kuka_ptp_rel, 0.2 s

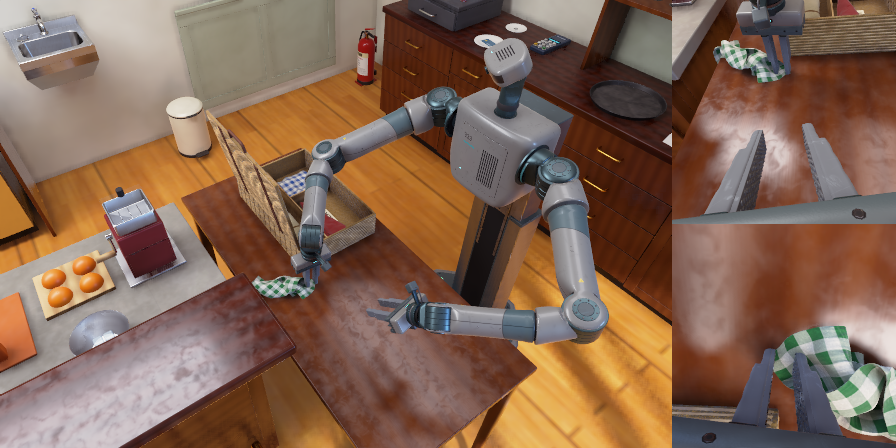R joints 71 23 -86 74 70 -87 148, 687 -164 14, -1 -11 -99, 99 -11 0, 20. L joints 75 52 -89 99 -62 41 -53, 636 136 167, 14 -77 -62, -98 -18 0, 41. Torso joints 786. Base. Camera 1211 782 1403, -39 -58 -71, -82 57 -1

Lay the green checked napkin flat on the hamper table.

R: PTP_REL {A1 0.02, A2 0.00, A3 0.04, A4 0.01, A5 0.01, A6 -0.05, A7 -0.01}
